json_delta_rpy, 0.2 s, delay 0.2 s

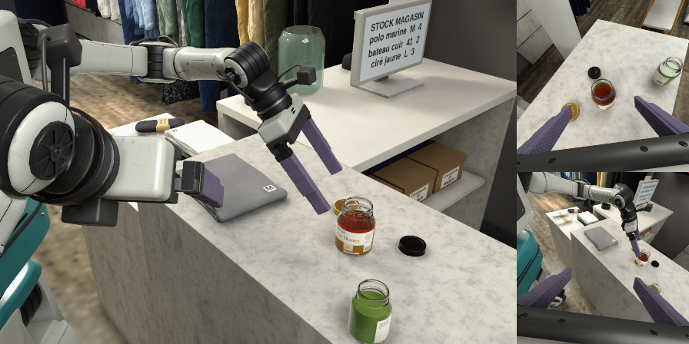R 367 -70 305, 6 77 -64, 100 -4 3, 128. L 577 257 126, 57 -11 -81, -19 -98 0, 128. Camera 524 -512 594, -8 86 -50, 100 9 0

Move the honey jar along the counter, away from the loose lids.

{"right": {"position": {"x": 27.2, "y": 27.4, "z": -31.9}, "rotation": {"roll": 1.2, "pitch": -0.5, "yaw": -4.6}, "grip": 0.79}, "left": {"position": {"x": 22.0, "y": -4.5, "z": -31.8}, "grip": 0.81}}
